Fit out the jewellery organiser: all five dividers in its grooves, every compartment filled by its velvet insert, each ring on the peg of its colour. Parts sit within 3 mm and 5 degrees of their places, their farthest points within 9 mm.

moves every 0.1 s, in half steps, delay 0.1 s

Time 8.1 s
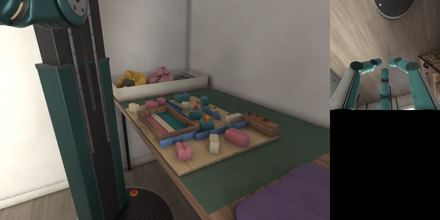C523 R425536286500600500589500454019t500482653i515509652m485509652e452488343

hold
hold
hold
hold
hold
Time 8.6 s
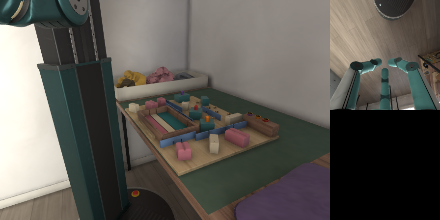C523 R425536286500600500589500454019t500482653i515509652m485509652e454488342

R509500504490496504500
R517500516479488509500
R539500536486470507500
R564498555500452506500
R587500571508436508500
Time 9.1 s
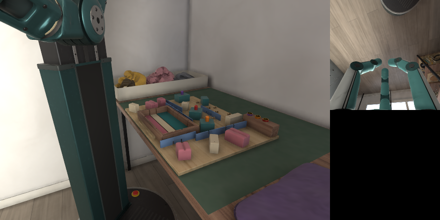C523 R431536291497600491595500468019t500482653i515509652m485509652e458496351

R600504581511426509500
R605506585511420509500
R602510588510420508500
R597516593507420509500
R595522594507420509500
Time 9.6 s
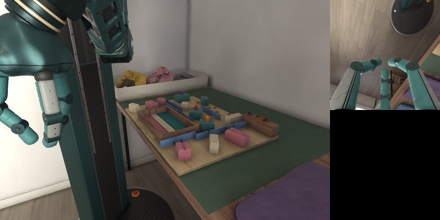C523 R458537313492600495593509537019t500482653i515509652m485509652e468509378

R591524597510420508500
R589524598513420510500
R586526599517420511500
R581526601520420510500
R575526605521420511500
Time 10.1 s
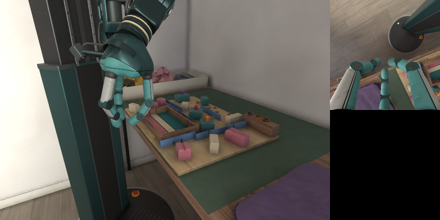C523 R481543339483599497542510590019t500482653i515509652m485509652e462512405

R571526610521420513500
R566526612522422516500
R561526617522422516500
R557526622518422514500
R551526626515424511500
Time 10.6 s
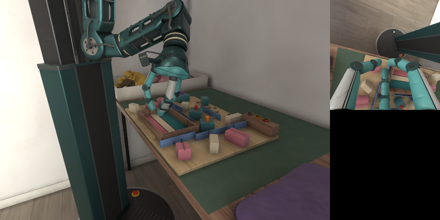C523 R498549369470595497469494595019t500482653i515509652m485509652e449510406

R545526630514424508500
R540528632514424508500
R537526635518426508500
R533526638523426507500
R529526642525426508500
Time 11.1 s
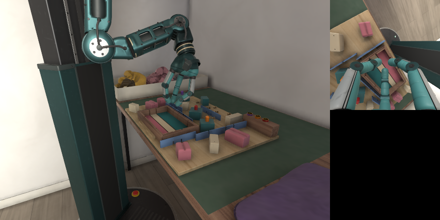C523 R508556403468594485416480550019t500482653i515509652m485509652e451510395

R526524643526426511500
R524524645526426515500
R521524641525428519500
R517524629523436518500
R515520608522448516500
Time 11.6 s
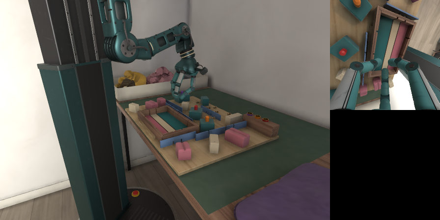C523 R514562440467593481409464481019t500482653i515509652m485509652e467512401

R512514570515468511500
R508506538510484507500
R503502514
hold
R502500501
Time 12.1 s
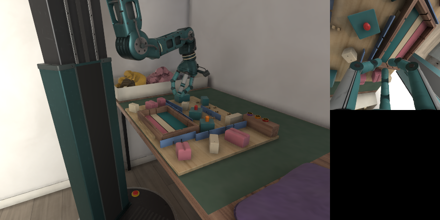C523 R515565453465592482418461458019t500482653i515509652m485509652e474511409

R502500501500500500500
hold
hold
R507500499499506497500
R518500493497514497500
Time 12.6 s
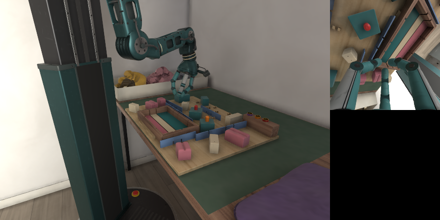C523 R516565453465592482418461459019t500482653i515509652m485509652e475511409

R543500479490532492500
R571500465482552486500
R596500453479572478500
R607500447479582474500
R611500443479588472500
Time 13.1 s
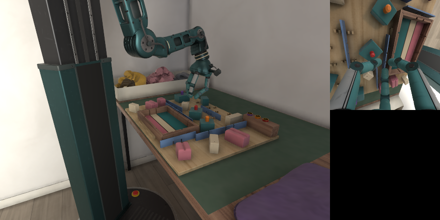C523 R533565445470594485405470504019t500482653i515509652m485509652e480509413

R610498440482590471500
R608498439484592471500
R604500439484592471500
R600502438486592472500
R591506438489592474500
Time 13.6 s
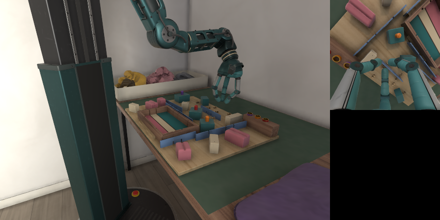C523 R562565429484598491437497578019t500482653i515509652m485509652e499503418

R576510449491594475500
R555512462496594474500
R531514478501594472500
R512514492506594470500
R499514497509594473500
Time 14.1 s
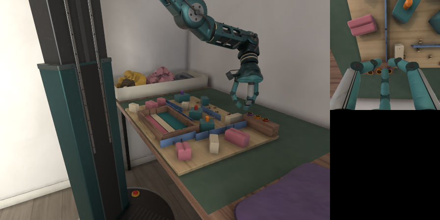C523 R578569419501600495520505598019t500482653i515509652m485509652e521488420

R493514497511594479500
R490514493513594484500
R484516491515592491500
R480516490513592499500
R476514485511592505500
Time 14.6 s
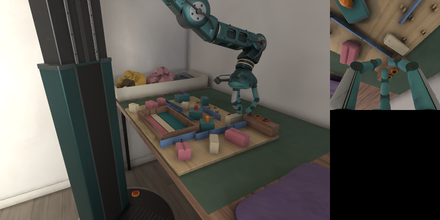C523 R575573418514599498587489548019t500482653i515509652m485509652e523488414

R472514484510594508500
R466516483511594509500
R462514482510594506500
R457514478509594504500
R455514477508592501500
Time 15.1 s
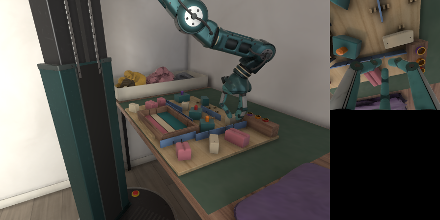C523 R568576414506600498596493472019t500482653i515509652m485509652e520492405

R455516479506590500500
R460516481506580502500
R468514484505566504500
R480510490501542507500
R489506495500522506500
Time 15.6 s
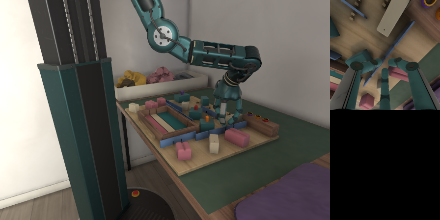C523 R556580408503600500546499411019t500482653i515509652m485509652e500504398

R496502498500508504500
hold
hold
hold
hold
R501500503500490500500
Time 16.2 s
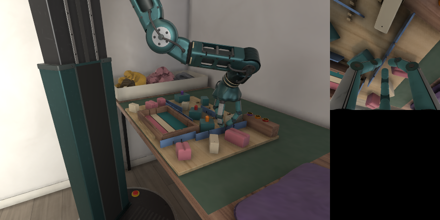C523 R555581408500600500541500409019t500482653i515509652m485509652e499505397

R505498504499482502500
R506498507499472502500
R506498507499464502500
R505498509499454502500
R507496509499446502500
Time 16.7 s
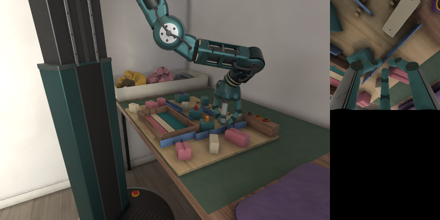C523 R556581409499600499561500421019t500482653i515509652m485509652e504502398

R507498509498442504500
R507498509500438504500
R507498509500434504500
R506498507501430503500
R503500503501428503500
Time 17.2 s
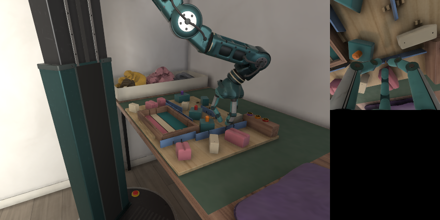C523 R558580412497600498594502467019t500482653i515509652m485509652e516495403

R501500503501428503500
R500500500504430502500
R499502497504432502500
R497502492502434501500
R495502491503436499500
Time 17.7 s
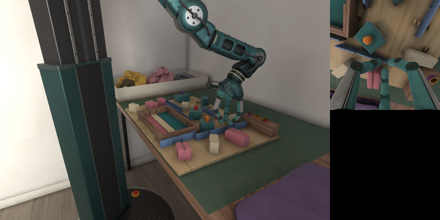C523 R558580411496600498595504531019t500482653i515509652m485509652e520491408

R493500491503440499500
R492500492503446499500
R490500492503454497500
R490500492502460496500
R492502492501470498500
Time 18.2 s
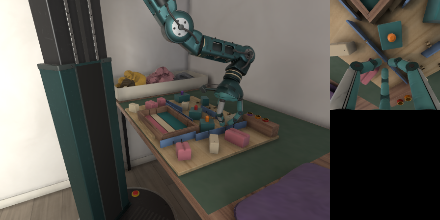C523 R556580409498600500568501573019t500482653i515509652m485509652e510498409

R496502494501478498500
hold
R498500499
hold
R500500500500500500500
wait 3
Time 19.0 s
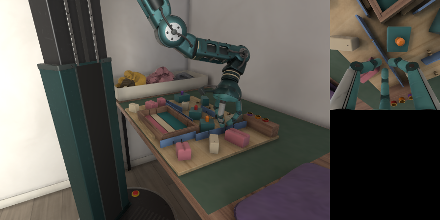C523 R555581408500600500558500582019t500482653i515509652m485509652e505501409

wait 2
R502504501
R502512501
R500522500501498498500
R500530500
R500526500
R500514500
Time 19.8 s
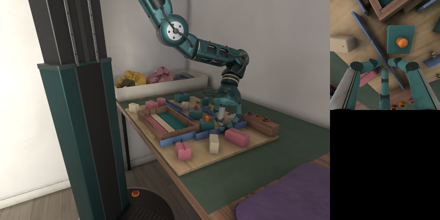C523 R556585408500600500557500582019t500482653i515509652m485509652e507500409

R500506500
hold
hold
hold
Rt500506500i497498501m503498501
hold
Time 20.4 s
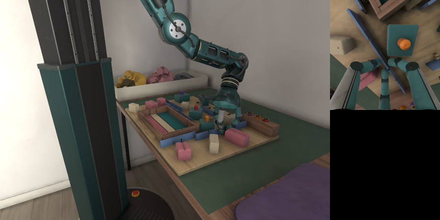C523 R556587408500600500557500582019t500482653i515509652m485509652e508500410

Ri496498500m504498500
Rt500506500i495497500m505497500
Rt500505500i495497500m505497500
Rt500503500i497498500m505497500
Rt500499499i499500499m506497499
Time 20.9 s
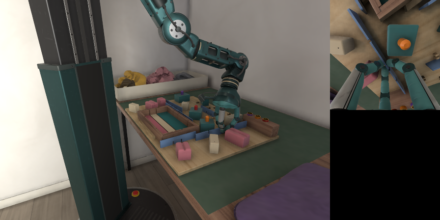C523 R556587408500600500557500582006t500490653i511506654m490506653e508500410

Rt500506497i491495495m507496496
Rt500515492i480488487m516491489
Rt500523487i471483479m525485479
R500496500t500523486i469482476m527485477
R500492500t500522486
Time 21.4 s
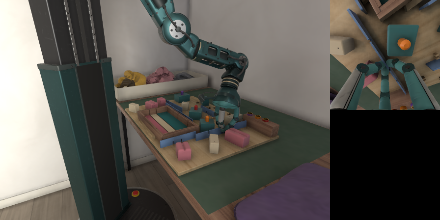C523 R556587408500600500557500582000t500494652i510506653m494503652e508500410

R500480500
R500466500
R500458500
R498456499
R500462500
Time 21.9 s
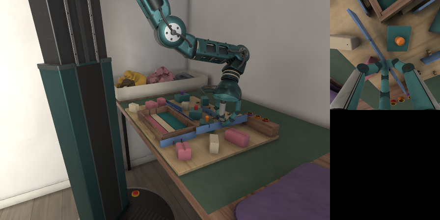C523 R556579408501600500557499582000t500494651i510506653m494503652e504502409

R500476500
R500488500
hold
hold
hold
hold
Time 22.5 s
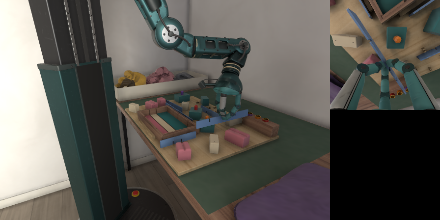C523 R556575408500600500557500582000t500494651i510506653m494503652e503503408

hold
R496490500501498481500
R486480503502492464500
R461474510500476470500
R441472516495460485500
R421482523492442503500
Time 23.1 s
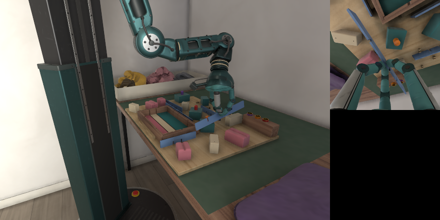C523 R551570409519598502546490588000t500494651i510506653m494503652e488509406

R408494528489430515500
R403500531489424517500
R399502529490422513500
R396500530493420512500
R396500530495422511500
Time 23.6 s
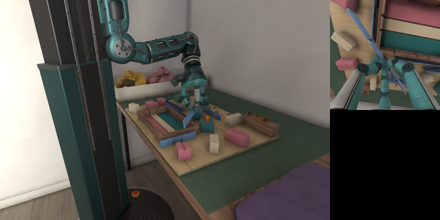C523 R526569417507600501482500598000t500494651i510506653m494503652e465512400

R398502531497422512500
R402508531498424514500
R415524527498434514500
R430538523499446513500
R453536515501466509500
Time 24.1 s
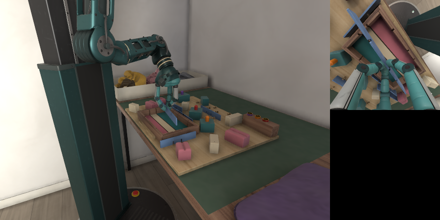C523 R500572424496600498425498566000t500494651i510506653m494503652e453509383

R476524510501482503500
R491512505
R497504501
hold
hold
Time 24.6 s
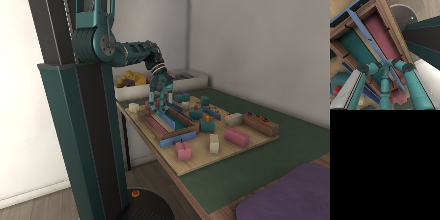C523 R495576426494600497417497556000t500494651i510506653m494503652e455508379

hold
R500504500501500503500
R502506501
R502506501
R499506502
R499506502
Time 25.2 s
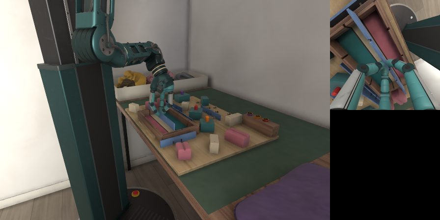C523 R495577426493600498417495556000t500494651i510506653m494503652e454509380

R500506500
R500508500
R500512500
R500510500
R500508500
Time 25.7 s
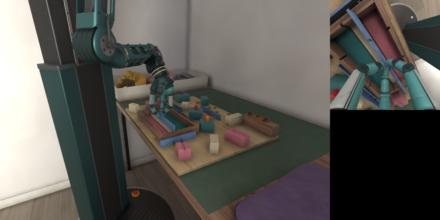C523 R495579426493600498417495556000t500494651i510506653m494503651e455509380

hold
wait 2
Rt500518488i473484479m522487481
R500500500t500504495i487493490m508495492
R500496500t500488500i505503498m491505500
R500490500t500483501i511506499m485509501
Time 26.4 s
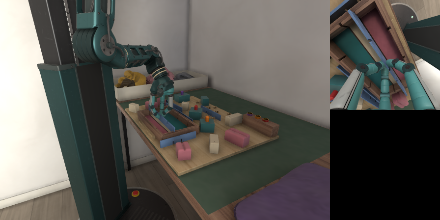C523 R495580426493600498417495556000t500493651i510506653m494503651e455509380

R500480500t500481502i512507500m484510502
R498476499t500489501
R496480498501500498500t500497501i504502501m495503501
R494484498502500496500m499500501
R487492495502500494500
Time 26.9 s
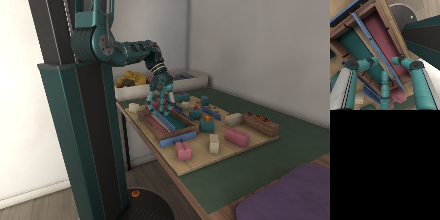C523 R495575426494600498417496556034t500475652i522513652m478513652e454508379

R482500490503500493500
R486504492503500493500
R491504496
R496506498501500498500
R498510499i499500500
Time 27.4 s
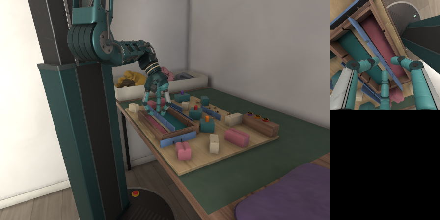C523 R492575424499600500417499556033t500475653i522513652m478512653e455507373

R500516500
R498524499
R498526499
R497526501
R497526501
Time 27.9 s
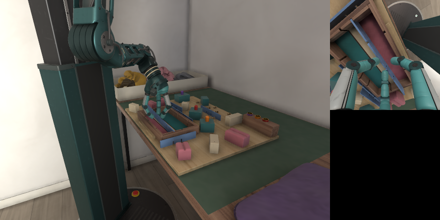C523 R492578424501600500417500556032t500477652i521512652m478513653e456507373

R497528503m501499499
Rt500496502
R494526504t500495503i499499500m503498499
Rt500499502i495497498m507496498
Rt500503500i490494495m511493495
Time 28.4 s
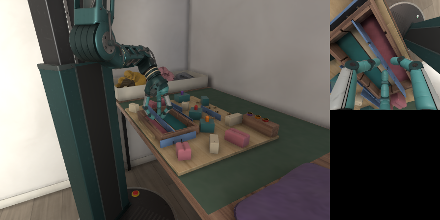C523 R493579424502600499417503556030t500479649i521512652m479512652e456507374

Rt500507498i485491492m516491492
Rt500507499i489493494
Rt500503501i496498499m509495496
R490516502t500499503i502501502m505497498
R491510501
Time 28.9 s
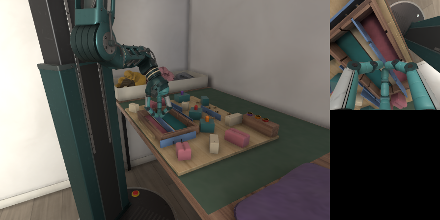C523 R493580425502600500417502556007t500488645i507504646m487507649e456507374

R492498499t500496504i500500501m505497498
R492488499t500494505i502501502m502499500
R496480498i503502502m500500501
R501478498t500499502i501501501m500500501
R508486490500498500500t500502500i498499500m502499500
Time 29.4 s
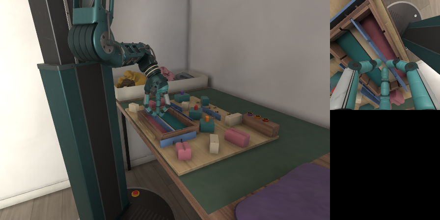C523 R492577424500600500417499556012t500482650i511506649m489506649e455507373

R516494483t500500502i504503503m495503503
R521500476500496500500t500503499i496498499m503498499
R523502471500496500500t500498502i505503503m495503503
R519504475t500501499i498499499m502499499
Rt500498502i505503503m495503503
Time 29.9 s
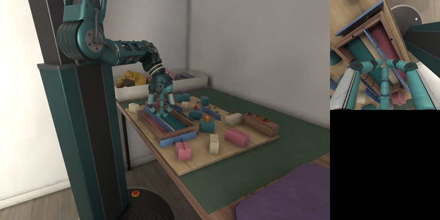C523 R496576419499600500416499554010t500484651i510506650m489506650e449506372

Rm497502502
R500500500
R501500498i502501500
R502502496500498500500
R506506492500496500500
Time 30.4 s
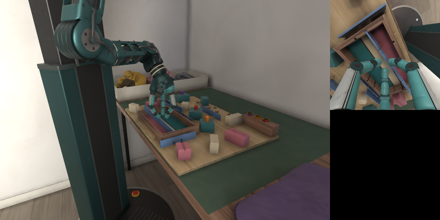C523 R497576418499600500415499553019t500482653i515509653m485509653e448505373

R509510484500492500500
R510510480500490500500
R507508483501492498500
R504506491
hold
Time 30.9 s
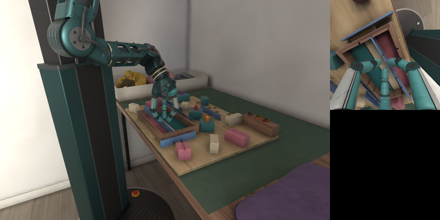C523 R499578414500600500412500548019t500482653i516509652m485509653e443504373

R503500499
hold
hold
hold
R500502500500500504500
R500504500503500508500
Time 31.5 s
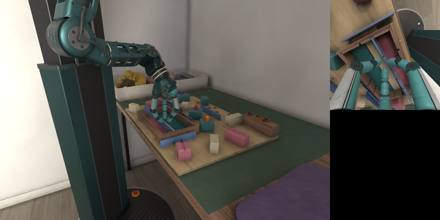C523 R499578414500600501412500548019t500482653i516509652m485509653e442504373

R501508503507500514500
R503510503508498516500
R504512502508498512500
R500514500504500506500
R500512500
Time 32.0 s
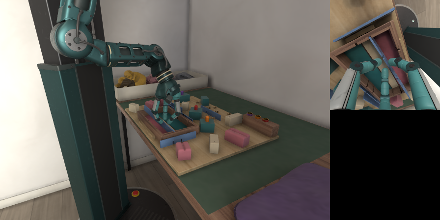C523 R499580414489599506412488546019t500482653i516509652m485509653e439505380

R500512500
hold
R500504500
R500502500
hold
